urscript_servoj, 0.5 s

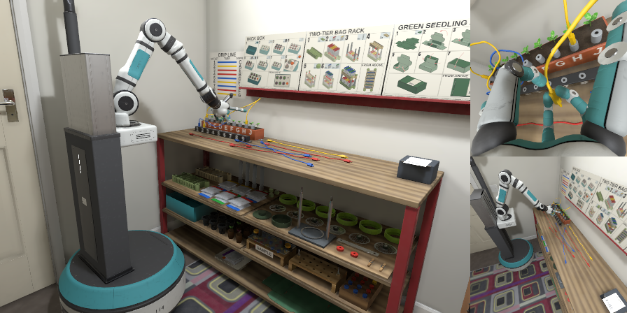R joints 17 19 123 119 30 37, 681 -65 919, 82 20 -54, -51 -18 -84, 22, tips 0 -19 132, 112 -37 129, 12 15 133, -12 15 133, -113 -36 129. Torso joints 563. Base. Camera -622 -1312 1173, 71 65 -27, 68 -74 2
servoj([0.2978, 0.3381, 2.1462, 2.0811, 0.5216, 0.6432])
rq_move(220)
set_thumb([0.000, -0.019, 0.132])
set_index([0.112, -0.037, 0.129])
set_middle([0.012, 0.015, 0.133])
set_ring([-0.012, 0.015, 0.133])
set_little([-0.113, -0.036, 0.129])
set_torso([0.563])
set_base([0.000, 0.000, 0.0000])

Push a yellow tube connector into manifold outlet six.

servoj([0.1103, 0.5461, 2.0643, 2.7808, 0.6479, 0.0866])
rq_move(244)
set_thumb([0.000, -0.018, 0.132])
set_index([0.113, -0.037, 0.129])
set_middle([0.002, 0.013, 0.128])
set_ring([-0.002, 0.014, 0.128])
set_base([0.000, 0.000, 0.0002])
